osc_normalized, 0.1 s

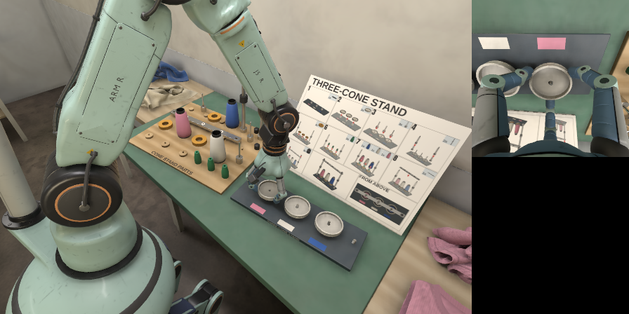R 314 -210 826, 0 0 -100, 57 82 0, 62, tips 0 -39 146, 33 19 146, -35 20 146. Base. Camera -157 -409 1397, 62 42 -66, 55 -84 -1

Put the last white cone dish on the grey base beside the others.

[0.000, 0.000, -0.015, 0.000, 0.000, 0.000, 0.34, 0.000, 0.000, 0.000, 0.000, 0.000, 0.000, 0.000, 0.000, 0.000, 0.000, 0.000, 0.000]
